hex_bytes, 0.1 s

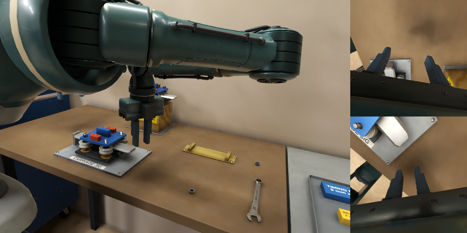R -79 268 574, -1 100 0, 79 1 61, 24. L -376 213 824, 0 100 0, 63 0 77, 70. Base. Camera 365, 2 32 95, 100 -6 0

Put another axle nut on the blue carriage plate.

6E687B8227FC7FB744C8E8008008008008008005C1800800800
